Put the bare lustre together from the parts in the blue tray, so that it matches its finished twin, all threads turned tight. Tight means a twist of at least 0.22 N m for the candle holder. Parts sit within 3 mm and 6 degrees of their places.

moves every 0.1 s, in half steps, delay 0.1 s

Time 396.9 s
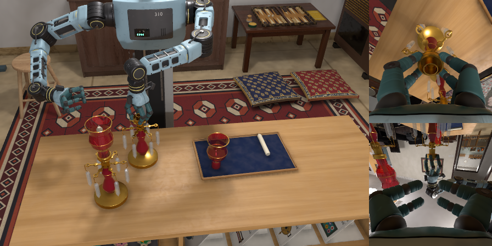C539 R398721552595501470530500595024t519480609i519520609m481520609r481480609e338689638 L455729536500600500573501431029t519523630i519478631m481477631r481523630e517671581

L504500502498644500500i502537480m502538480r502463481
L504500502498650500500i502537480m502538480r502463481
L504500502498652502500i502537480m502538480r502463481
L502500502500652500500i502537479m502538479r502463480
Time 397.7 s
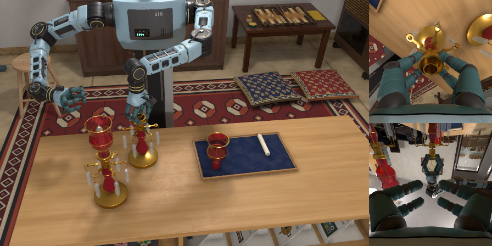C539 R398721552595501470530500595024t519480609i519520609m481520609r481480609e338689638 L455729536500600501432501427029t519523630i519478631m481477631r481523630e517670581

L502500502500652502500t499478492i502537480m502538479r502463480
L502500502498652502500i502537480m502538480r502463481
L502500502498652502500i502537480m502538480r502463481
L502500502500652502500i502537479m502538479r502463480
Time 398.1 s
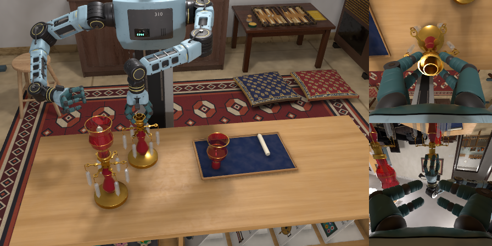C539 R398721552595501470530500595024t519480609i519520609m481520609r481480609e338689638 L455729536500600501400500501029t519523630i519478631m481478631r481523630e517670581

L502500502500652502500i502537480m502537480r502463481
L502498502500652502500i502537480m502537480r502463481
L502498502500652502500i502537480m502537480r502463481
L502498502500652502500i502537479m502537479r502463480
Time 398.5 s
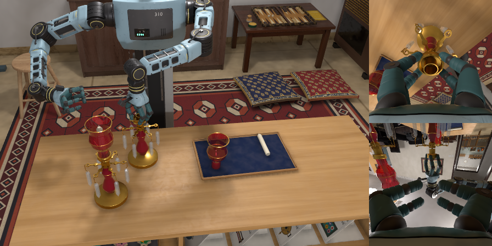C539 R398721552595501470530500595024t519480609i519520609m481520609r481480609e338689638 L455729536500600501434499575029t519523630i519478631m481478631r481524630e517670581

L502498504500652502500i502537480m502537480r502463481
L502498504500652502500i502537480m502537480r502463481
L504498504500648500500i502537480m502537480r502463481
L504498504500634500500i502537479m502537479r502462480
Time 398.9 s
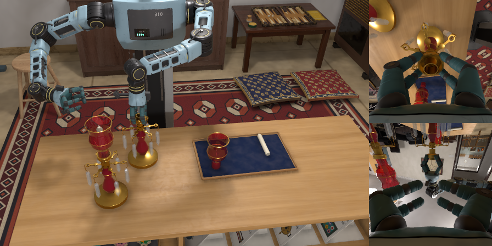C539 R398721552595501470530500595024t519480609i519520609m481520609r481480609e338689638 L455729536500600501511499599029t519523630i519478631m481478631r481524630e517670581

L504498504500610500500i502537479m502537479r502462480
L504498502500572500500i502537479m502537479r502463480
L504498502500538500500i502537479m502537479r502463480
Li502537479m502537479r502463480
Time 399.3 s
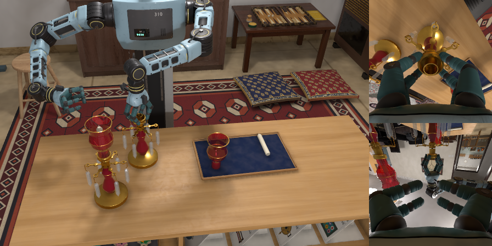C539 R398721552595501470530500595024t519480609i519520609m481520609r481480609e338689638 L455729536500600500569500573029t519523630i519478631m481478631r481523630e517669581

Li502537480m502537480r502463481
Li502537480m502537480r502463481
L504498502500500500500i502537479m502537479r502462480
Li502537480m502537480r502462480
Li502537480m502537480r502462480
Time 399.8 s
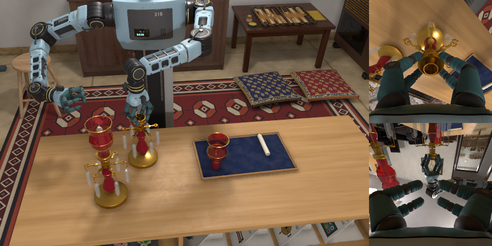C539 R398721552595501470530500595024t519480609i519520609m481520609r481480609e338689638 L455729536500600500574500567029t519523630i519478631m481478631r481523630e517669581

L502500504i502537480m502537480r502463480
Li502537479m502537479r502463480
Li502537480m502537480r502462480
Li502537480m502537480r502463481
Li502537480m502537480r502463481
Li502537480m502537480r502463481
Li502537480m502537480r502463481
Li502537480m502537480r502463481
Lt499484495i502527488m502528488r502472488
Lt500495499i501508498m501509498r501491498
Lt500501500i500499500m500499500r500501500
Lt500503500i500497500m500497500r500503500
L502502502t500504500i500497500m500497500r500504500
hold
Lt500501500
hold
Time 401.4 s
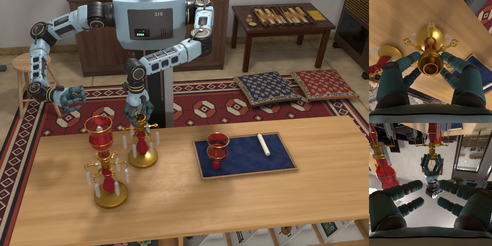C539 R398721552595501470530500595024t519480609i519520609m481520609r481480609e338689638 L455729536500600501574499568038t519528630i519473631m481473631r481528631e517669581

L502500502500490500500i500497500m500498500
L504500502500450500500t500501501m500497500r500501500
L504500502500406500500
L504500502498372500500t499502501
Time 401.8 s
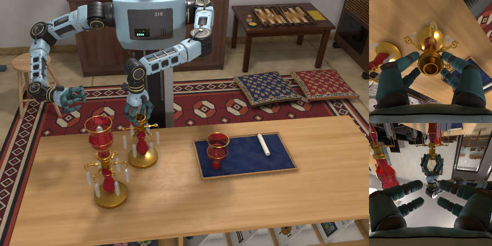C539 R398721552595501470530500595024t519480609i519520609m481520609r481480609e338689638 L455729536500600501564499577041t519528631i519471631m481471631r481529631e517669581

L502500502498356500500
L502500502498350500500
L502500502500348500500
L502500502500348500500
